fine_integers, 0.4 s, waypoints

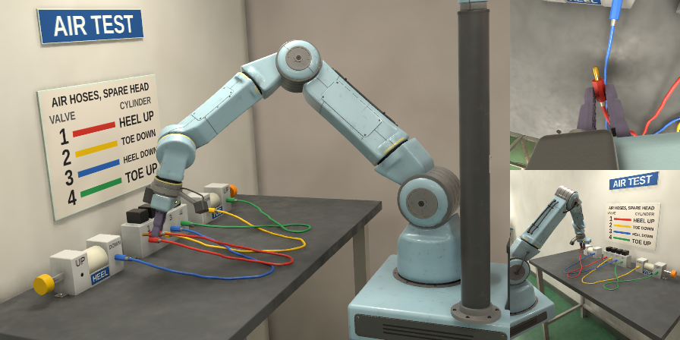R 617 226 934, 26 19 -95, 33 -94 -9, 13. Base. Camera -247 1396 1346, 45 -87 -20, -89 -45 -7
61665,22616,93420,-29259,-4843,-4408,1344,0,0,0

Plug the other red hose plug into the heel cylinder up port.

69270,34179,91829,-29899,289,-4822,0,5,-20,1
